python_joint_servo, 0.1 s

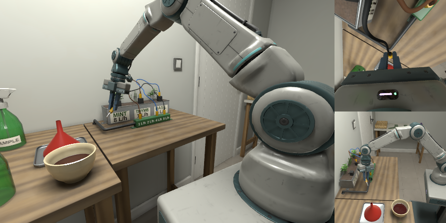R joints -10 42 8 75 10 59 55, 653 215 969, 2 25 -97, -69 -70 -19, 13. Torso joints 498. Base. Camera -54 315 1117, 85 -46 -24, -48 -88 0
arm.servo_j([-0.183, 0.728, 0.134, 1.307, 0.177, 1.030, 0.954])
arm.gripper.move(0.013)
torso.move(0.498)
base.move(0.000, 0.000, 0.000)

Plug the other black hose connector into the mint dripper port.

arm.servo_j([-0.268, 0.686, 0.056, 1.311, 0.009, 0.924, 0.925])
arm.gripper.move(0.000)
